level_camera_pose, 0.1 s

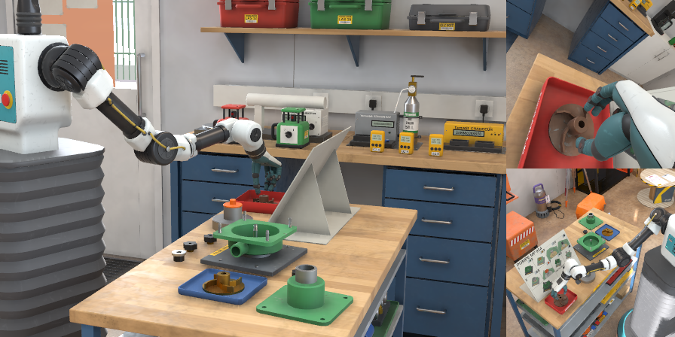R 38 552 2335, 0 100 0, 60 0 80, 42, tips 15 18 125, 24 75 125, 7 75 125, -10 40 66, -21 39 60. Base. Camera 615, 0 20 98, 100 -1 0
R510638834500600500560500580042t500500500i500500500m500500500r500500500l500500500 B500500500

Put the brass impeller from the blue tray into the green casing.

R505630828500600500560500580042
